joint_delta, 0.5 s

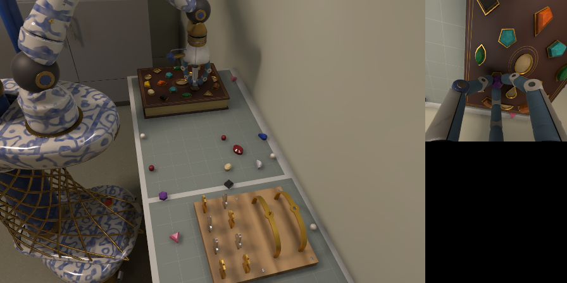R joints -51 30 -25 102 15 52 -73, 456 239 84, 0 0 -100, -3 100 0, 18, tips 0 -15 147, 17 9 146, -14 8 147. Torso joints 521. Base. Camera 545 -653 711, -1 70 -72, 99 8 7

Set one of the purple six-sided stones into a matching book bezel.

R503503503502504494497486t500505498i494496497m507496497 B500500500
